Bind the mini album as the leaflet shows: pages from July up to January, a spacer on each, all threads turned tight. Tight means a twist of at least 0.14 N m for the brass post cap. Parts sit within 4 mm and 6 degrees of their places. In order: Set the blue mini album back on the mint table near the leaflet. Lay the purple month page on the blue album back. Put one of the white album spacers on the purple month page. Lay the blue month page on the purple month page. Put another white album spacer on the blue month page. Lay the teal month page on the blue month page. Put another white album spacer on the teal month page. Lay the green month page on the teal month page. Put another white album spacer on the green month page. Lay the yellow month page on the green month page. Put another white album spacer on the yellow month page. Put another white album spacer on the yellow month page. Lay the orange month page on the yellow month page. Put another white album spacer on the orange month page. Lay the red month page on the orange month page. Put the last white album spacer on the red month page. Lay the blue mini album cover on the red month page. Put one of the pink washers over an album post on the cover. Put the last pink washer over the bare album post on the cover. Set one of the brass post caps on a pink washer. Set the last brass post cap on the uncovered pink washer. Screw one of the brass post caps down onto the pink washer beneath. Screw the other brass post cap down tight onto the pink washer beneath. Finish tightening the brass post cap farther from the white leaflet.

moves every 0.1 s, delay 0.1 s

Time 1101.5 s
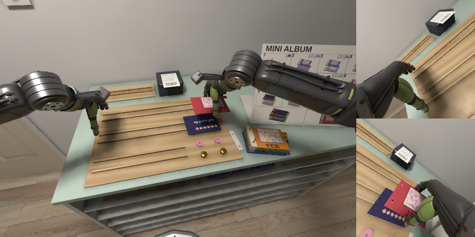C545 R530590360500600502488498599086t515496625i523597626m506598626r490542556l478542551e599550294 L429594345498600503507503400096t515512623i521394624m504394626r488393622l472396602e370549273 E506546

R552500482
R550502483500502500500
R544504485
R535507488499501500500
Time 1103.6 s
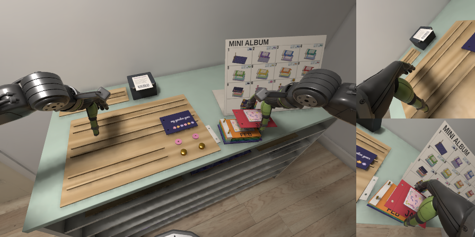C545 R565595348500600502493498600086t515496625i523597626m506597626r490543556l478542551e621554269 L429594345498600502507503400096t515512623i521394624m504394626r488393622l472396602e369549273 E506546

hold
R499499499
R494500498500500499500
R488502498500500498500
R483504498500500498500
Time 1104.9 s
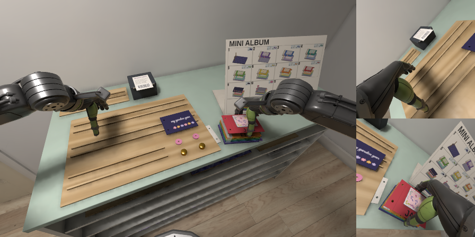C545 R557601347504600500493500600086t515496625i523597626m506597626r490543556l478542551e617556275 L429594345498600503507503400096t515512623i521394624m504394626r488393622l472396602e369550273 E506546

R500500499
hold
hold
R501502499t499510501i500492501m501496500
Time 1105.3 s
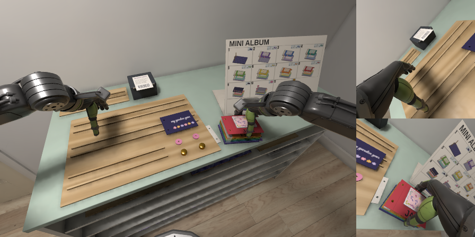C545 R556602347504600500493500600086t515496625i523597626m506597626r490543556l478542551e617557275 L429594345498600503507503400096t515512623i521394624m504394626r488393622l472396602e369550273 E506546

R501504499
R501505499
R500504499
hold
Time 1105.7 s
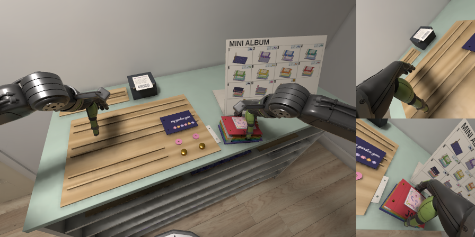C545 R557604347504600500493500600086t514496625i524596626m507597626r490543556l478542551e617558275 L429594345498600503507503400096t515512623i521394624m504394626r488393622l472396602e369549273 E506546

R500500499
hold
Rt501510502i499493501
hold
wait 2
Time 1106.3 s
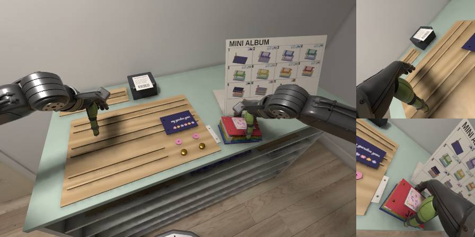C545 R557605348504600500493500600086t514496625i523596626m507597626r490543556l478542551e617558275 L429594345498600503507503400096t515512623i521394624m504394626r488393622l472396602e369550273 E506546

R500500499
hold
hold
R499499499
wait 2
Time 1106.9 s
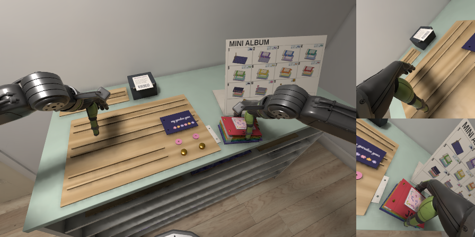C545 R556605348504600500493500600086t514496625i523596626m507597626r490543556l478542551e616558275 L429594345498600503507503400096t515512623i521394624m504394626r488393622l472396602e369550273 E506546

R500499500
hold
hold
R500499499500499497500
R500499499501500494500t502510502m499497500
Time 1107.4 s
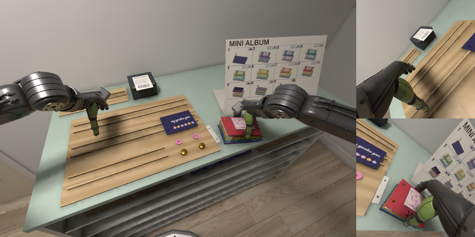C545 R556605348504600500493500600086t514496625i523596626m507597626r490543556l478542551e616558275 L429594345498600503507503400096t515512623i521394624m504394626r488393622l472396602e369549273 E506546

R499499499501500493500
R499498499501500494500
hold
hold
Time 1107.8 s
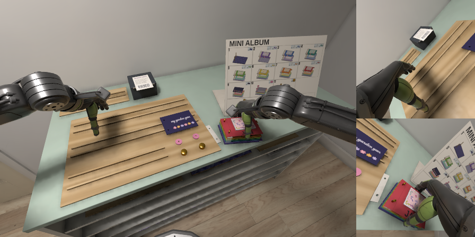C545 R556605348513599501493500600087t515495625i523596626m506597626r490543556l478542551e615558278 L429594345498600503507503400096t515512623i521394624m504394626r488393622l472396602e370549273 E506546

R500499499
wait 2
Lm500502500
Li498500500m500519498r500511501l500502501
Rt500510501 Li496500500m501548484r500536495l502523507
Li495500500m502558459r501561471l506553497
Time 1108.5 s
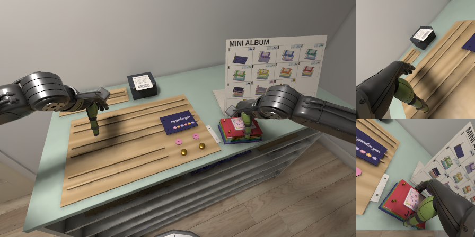C545 R556605348513599501493500600087t515496625i523596626m506597626r490543556l478542551e614558278 L429594345498600503507503400096t515512623i520394624m504405625r488399623l472397603e369549273 E506546

Lm502541453r502554447l507562470
Lm502517466r502529451l505541452
Lm501503486r500506473l501514463
Lm500501495r501500492l500499483
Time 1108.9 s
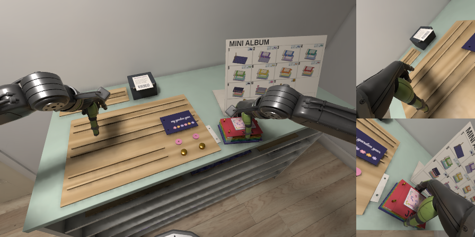C545 R556605348513599501493500600086t515496625i523596626m506597626r490543556l478542551e614558278 L429594345498600503507503400072t515512623i516394624m506456577r490460571l479462570e369549273 E506546

Rt500510502 Ll500499496
Rt500504501i500497501m500498500 L505499499r501500498
Rt500499500i500501500m500501500 L513499499500499500500l501500498
Rt500498500i500502500m500503500 L522499499500498499500r500500499
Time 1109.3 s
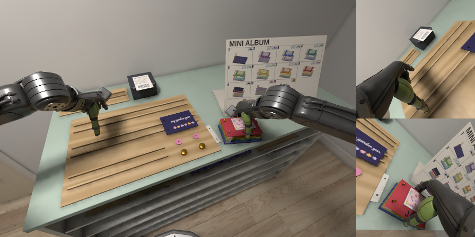C545 R556605348513599501493500600087t515495625i523597626m506597626r490543556l478542551e614558278 L431594345498600503507503400072t515512623i516394624m506457574r490460567l478461561e370549274 E506546

Rt500496499i500503500m500505500 L531499499500497499500
Rt500494499i500505500m500508500r500499502l500499502 L539499499500496499500
Ri500507499r500499504l500499503 L546499500501496499500
R501494499l501498506 L550499499501496498500e534497542
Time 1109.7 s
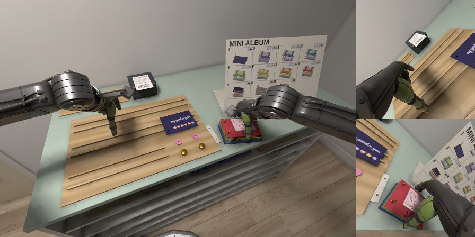C545 R556605348513599501493500600096t515490624i523602625m506604626r490542557l478541552e614558278 L446594345499600503512503401072t515512623i516394624m506457574r490460566l479461560e376549286 E506546

R501487499r500499506l500499504 L551499499500496498500e539494541
R503479499r500500504l500500503 L552498500500496498500
R507474498r500500503l500500502e504487496 L552499500500495498500
R519476498500500502500r500500502e511486486 L552499499500495498500
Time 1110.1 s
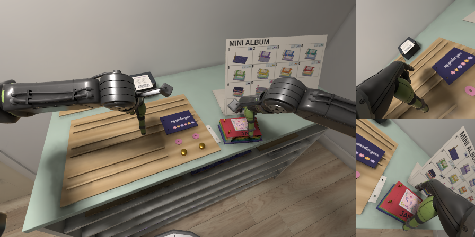C545 R557598348513599501493500600096t515488623i523604625m506606626r490541563l478540557e614556278 L468594345502600503519503402072t515512623i516394624m506457574r490460566l479461560e393548304 E506546

R535485498500500503500r500500502 L552499499500496499500
R547493498499499504500l501500501 L552499499501496499500
R551497498499499505500r500499501 L552498499501496498500
R550499498500500504500r500499501 L551500499500495498500e553500514
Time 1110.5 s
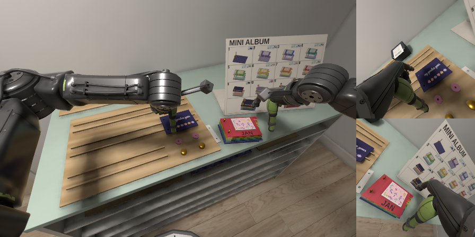C545 R573592347508600501492500600096t515488623i523604625m506606626r490541565l479540558e621552268 L491594345504600504526503403072t515512623i516394624m506457574r490460566l479461560e416548316 E506546

R547499498500500504500l500499501e512499470 L551502500500495498500e554500509
R542499498500500503500 L549505500501496498500e552502505
R535500497500500503500 L546511499500496498500
R527496499500500502500 L541511500501496498500
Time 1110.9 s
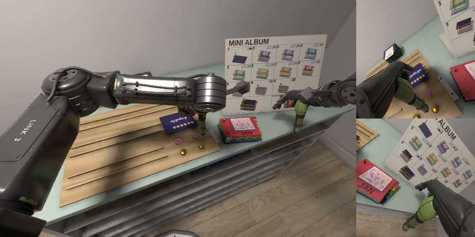C545 R593593346502600500492500600096t515488623i523604625m506606626r490540566l479539559e626552255 L514596346506600505532503405072t515512623i516394624m506457574r490460566l479461560e439549321 E506546

R519499499500500501500 L533516499501497498500
R510499499 L524515499500498498500
R503498499500500500500 L516511500500498499500
L508507499
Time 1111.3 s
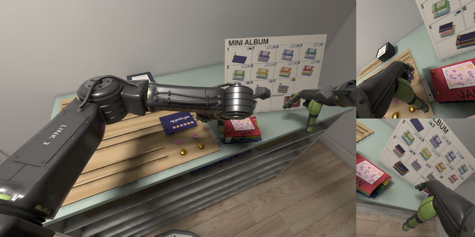C545 R600593346500600501492499600096t515488623i523604625m506606626r490540566l478539559e627552251 L527602346508600505537502407072t515512623i516394624m506457574r490460566l479461560e454553320 E506546

L502502499
L499499499501500499500
hold
hold
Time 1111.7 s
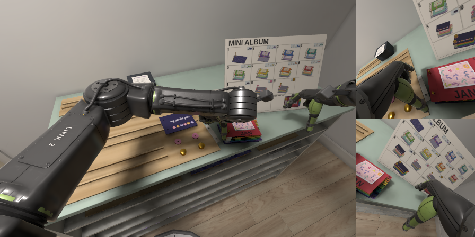C545 R600593346500600500492500600096t515488623i523604625m506606626r490540566l478539559e627552251 L529604346508599506537503407072t515512623i516394624m506457574r490460566l479461560e457555319 E506546

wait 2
R498498499 L498499500
L497498500
R498498500
hold
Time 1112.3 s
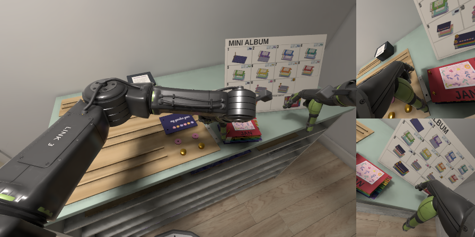C545 R600593346500600500492500600096t515488623i523604625m506606626r490540566l478539559e627552251 L528604346508599506537503407072t515512623i516394624m506457574r490460566l479461560e457555319 E506546

hold
L500500499t500499500i499501500
L500502499t500495502i499506502m500500499r500500499l500500499
L500504500t501500500i499501500m500499500r499500500
L499504500500501500500t500499500i500499500m500500501
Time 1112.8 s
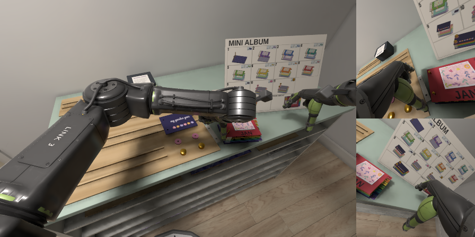C545 R600593346500600500492500600096t515488623i523604625m506606626r490540566l478539559e627552251 L529604346508599506537503407069t515511623i515397625m506457574r490460566l479461560e457555319 E506546

L499504499m500500501
L499505499
L500505499r501500500
L500504500500501500500
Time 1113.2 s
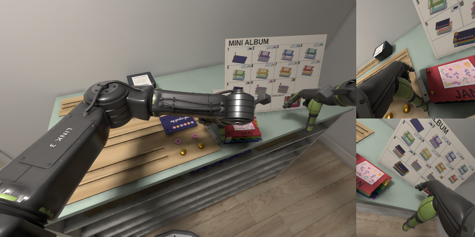C545 R600593346500600500492500600096t515488623i523604625m506606626r490540566l478539559e627552251 L529607346508599506536503407068t515510623i515397625m506456575r489460566l479461559e457556319 E506546

L499504500
L498505499e499499500
L499505499
L499504499t501501500
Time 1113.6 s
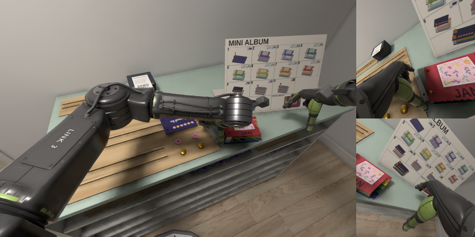C545 R600593346500600500492500600096t515488623i523604625m506606626r490540566l478539559e627552251 L529609346508600506536503407068t515510623i515397624m506456575r490460566l479461559e457557319 E506546

L499504499t502501500
L499504499
L499504499t499500500
L499504499
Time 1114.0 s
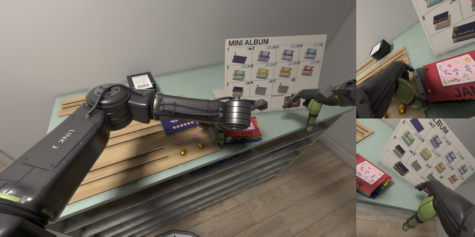C545 R600593346500600500492500600096t515488623i523604625m506606626r490540566l478539559e627552251 L529612346508600506536503407069t517510624i515397624m506456575r490460566l479461559e457558319 E506546

L499503499
L499502499
L499501499
L499501499
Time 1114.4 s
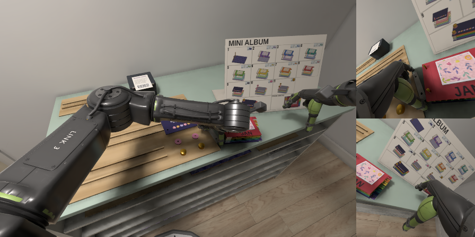C545 R600593346500600500492500600096t515488623i523604625m506606626r490540566l478539559e627552251 L529613346508600506536503407068t515510624i515397624m506456575r490460566l479461559e457559319 E506546

L499502499
L499502500
L499502500
L499499499
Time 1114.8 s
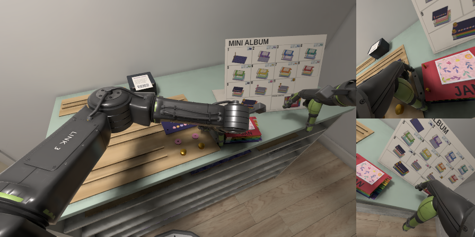C545 R600593346500600500492500600096t515488623i523604625m506606626r490540566l478539559e627552251 L529614346508600506535503407069t515510624i515397624m506456575r490460566l479461559e457560319 E506546

hold
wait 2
Lt500499500
hold
Lt500492501i500507501
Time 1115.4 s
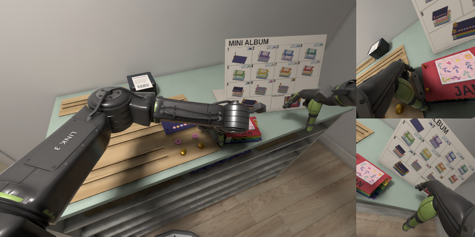C545 R600593346500600500492500600096t515488623i523604625m506606626r490540566l478539559e627552251 L529614346508600506536503407069t515510624i515396624m506456575r490460566l479461559e457560319 E506546

hold
L499500500t500492501i500507501
Lt500493500i500505500
Lt500495501i500504501m500500499
